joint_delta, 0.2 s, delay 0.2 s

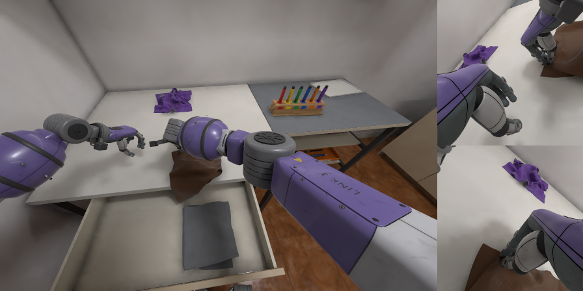R joints 91 -12 -92 46 38 -54 62, 589 171 816, 0 0 -100, 97 23 0, 0, tips 14 37 124, 19 50 125, 4 49 125, -13 47 122. L joints 52 61 -31 97 67 -55 -3, 527 328 882, 0 0 -100, -92 39 0, 30, tips 15 -24 124, 24 -69 126, 6 -70 126, -10 -40 66. Torso joints 445. Base. Head 0 49. Camera 158 0 1327, 66 0 -75, 0 -100 0

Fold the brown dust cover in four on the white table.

R497499499496499503500500t508546472i499474485m502486492r500500500 L501500500499500500499499t500500500i500500500m500500500r500500500 B500500500
